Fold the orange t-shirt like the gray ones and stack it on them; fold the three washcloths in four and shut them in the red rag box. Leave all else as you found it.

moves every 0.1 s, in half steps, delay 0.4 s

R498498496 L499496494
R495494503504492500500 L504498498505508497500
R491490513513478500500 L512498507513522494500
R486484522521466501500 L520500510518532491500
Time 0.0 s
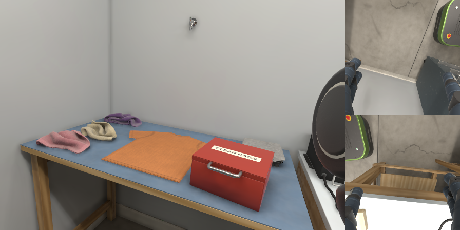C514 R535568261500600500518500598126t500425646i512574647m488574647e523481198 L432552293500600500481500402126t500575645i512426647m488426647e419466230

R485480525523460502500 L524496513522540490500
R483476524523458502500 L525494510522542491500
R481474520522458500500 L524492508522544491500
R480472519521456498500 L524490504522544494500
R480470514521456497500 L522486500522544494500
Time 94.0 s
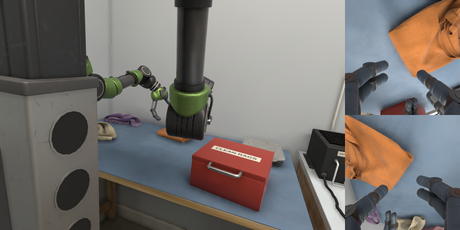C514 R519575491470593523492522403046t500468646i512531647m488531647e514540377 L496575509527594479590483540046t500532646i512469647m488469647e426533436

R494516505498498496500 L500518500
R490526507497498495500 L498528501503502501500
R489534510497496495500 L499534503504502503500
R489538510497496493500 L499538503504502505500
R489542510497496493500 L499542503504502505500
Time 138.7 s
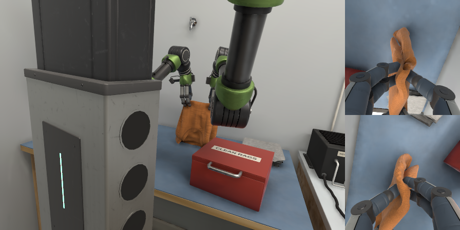C514 R553551484495600501507501400002t500491646i512509647m488511647e545535390 L525551495515598491540502592003t500510645i512489646m488491647e460541429

R520468464 L520470464502500499500
R517474467 L517474467
R513482476 L511482477
R506490486
L502496495
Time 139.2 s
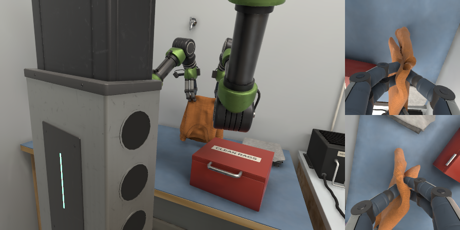C514 R557544476495600502507502400002t500491646i512509647m488511647e546536387 L530544488516598493540500592003t500510645i512489646m488491647e463541429

hold
L499498498
hold
hold
hold
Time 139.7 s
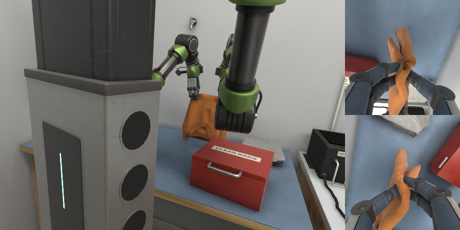C514 R558542473495600502507502400002t500491646i512509647m488511647e546536386 L531542485516598493540500592003t500510645i512489646m488491647e464541429

hold
hold
hold
hold
hold
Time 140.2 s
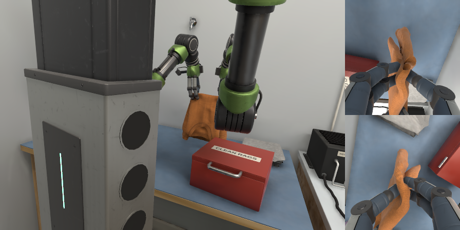C514 R559542473495600502507502400002t500491646i512509647m488511647e546536386 L531542485516598493540500592003t500510645i512489646m488491647e464541429

hold
hold
hold
hold
hold
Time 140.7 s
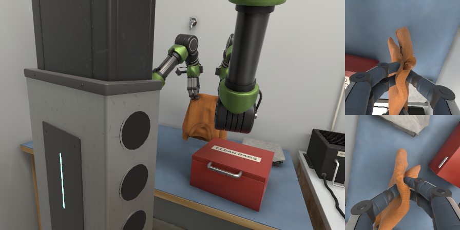C514 R559542473495600502507502400002t500491646i512509647m488511647e546536386 L531542485516598493540500592003t500510645i512489646m488491647e464541429

hold
hold
hold
hold
hold
R507496492 L508496494
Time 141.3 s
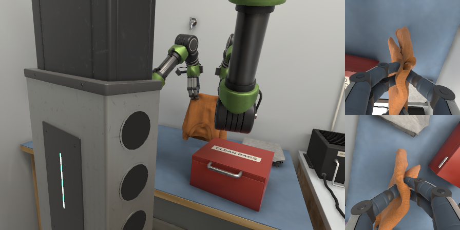C514 R559542473495600502507502400002t500491646i512509647m488511647e546536386 L531542485516598493540500592003t500510645i512489646m488491647e464541429

R516494488500502500500 L518494487
R525492483 L525492483
R530492479501504502500 L530492479
R533490477 L532490478
R532490475501504502500 L533490477
R534490474 L535490476
R536492474501504502500 L537490475
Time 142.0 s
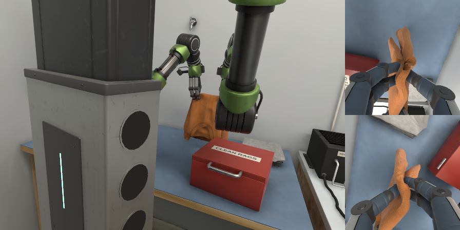C514 R561541472495600502506502400002t500491646i512509647m488511647e547537385 L534541483516598493540500592003t500510645i512489646m488491647e466541430

R538490473 L538490473
R540490472501504502500 L538490473499500498500
R541492469500504500500 L539490470
R542492468500504500500 L541492469
R542492466500504500500 L542492468
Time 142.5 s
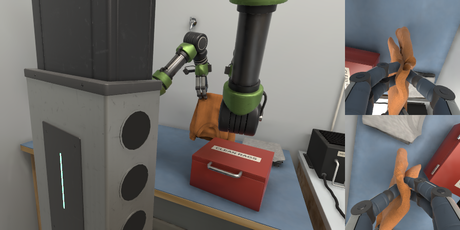C514 R568540467494600503504503400002t500491646i512509647m488511647e550537383 L541540479516598493540500592003t500510645i512489646m488491647e470540430

R543492466501504502500 L543494466
R545494465501506502500 L545494465501500497500
R545496465501506502500 L545496465
R546496462498506501500 L547496464499500498500
R548498461496506502500 L549496463497500499500
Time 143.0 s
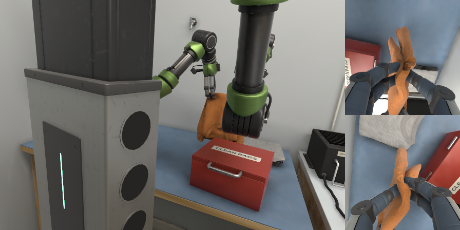C514 R577538462493600503501503400002t500491646i512509647m488511647e552537381 L550538473516598492540500592003t500510645i512489646m488491647e475538430

R549498459496508502500 L549498459496500502500
R551498458495510503500 L548500457496500502500
R549498454494510501500 L548498457496500502500
R549498454494510501500 L549498454496500502500
R549498454494510501500 L549498454496500500500
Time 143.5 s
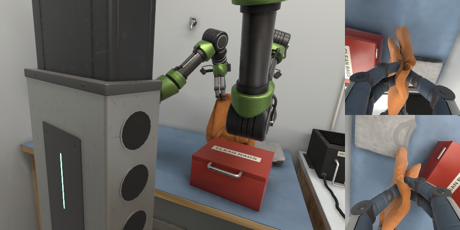C514 R586538454492600503497502400002t500491646i512509647m488511647e555538379 L560538466517598492540501592003t500510645i512489646m488491647e481536429

R549498454494510501500 L549498454494500501500
R549498454494510501500 L549498454
R549500454495510503500 L549498454495500503500
R551504453493510503500 L551504453493500503500
R551512455490512503500 L551512453491500504500
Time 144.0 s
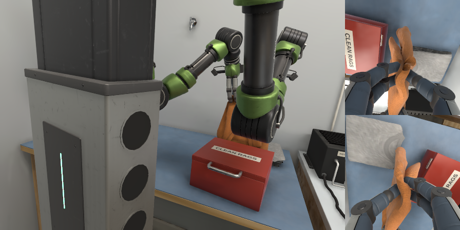C514 R597538445490600500490499401002t500491646i512509647m488511647e559538377 L570538457516598489540504591003t500510645i512489646m488491647e488534428

R545522460487512504500 L543524461488500503500
R535534472486512503500 L533534473488500503500
R523542493488510503500 L523542493490500503500
R518548514492508502500 L516548514492500502500
R515552531494506501500 L515552531494500501500
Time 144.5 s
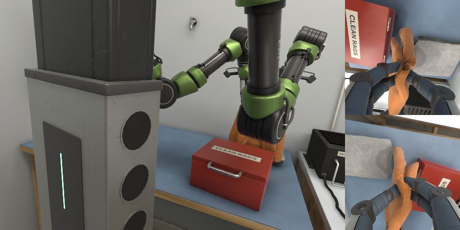C514 R607539436488599495483493402002t500491646i512509647m488511647e563537375 L580539448513598484540509591003t500509645i512489646m488491647e496530426

R516554541496506500500 L516554541496500502500
R517552545496506500500 L517554545496500502500
R517550545497506499500 L517552545
R518548542 L517548545
R516546541 L515544544
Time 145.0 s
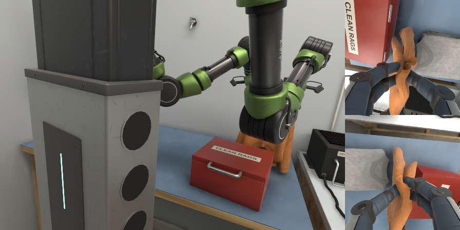C514 R612548437485598489477486404002t500491646i512509647m488511647e563537376 L586548449511597478540516590003t500509645i512489646m488490647e497529428

R517542543499502498500 L515542544
R517540543 L515540544
R517540543 L517540543
R516538541 L516538541
R516536541502502499500 L516536541
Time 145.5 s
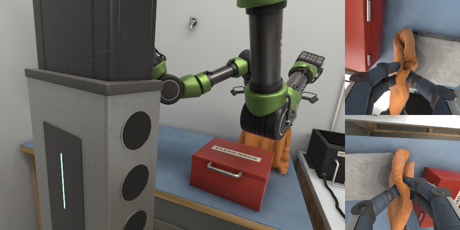C514 R616559446485598488474484405002t500491646i512509647m488511647e565535380 L590559458510597477540518590003t500509645i512489646m488490647e498528432

R515534540 L515536540
R514534538 L514534538
R514532538504500498500 L514532538503500496500
R513532536505500497500 L513532536
R513530536 L512530534505500497500
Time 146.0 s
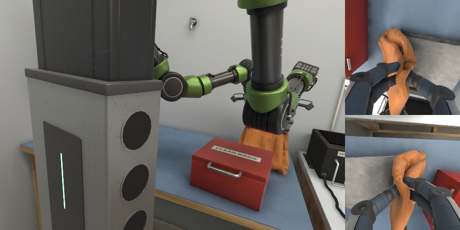C514 R620567454485598487473483405002t500491646i512509647m488511647e568533384 L593567466510597477540518590003t500509645i512489646m488490647e501525435

R512528534505500497500 L512528534505500497500
R513528531 L511526532505500497500
R512526530505500497500 L511526532505500497500
R512524530 L510526531
R510524529505502496500 L510524529505500497500
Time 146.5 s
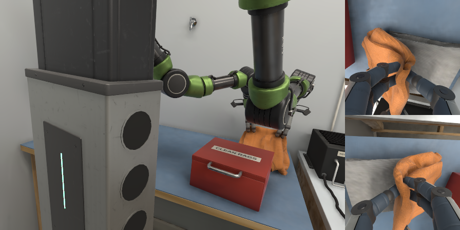C514 R624574462486598489473486405002t500491646i512509647m488511647e570530388 L597574474511597478540516590003t500509645i512489646m488490647e503523438

R509520527 L509522527
R508520525504500498500 L508520525
R507518523504500498500 L507516523504500498500
R505512515 L503512516
hold
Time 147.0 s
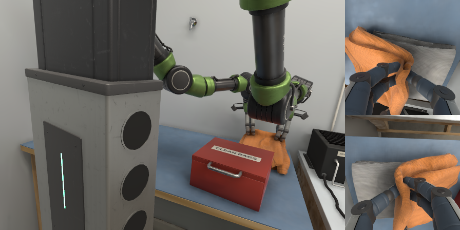C514 R627579468487599492473489404002t500491646i512509647m488511647e572528391 L600579480512597481540513591003t500509645i512489646m488490647e506520441

hold
R497498499502500499500
hold
hold
hold
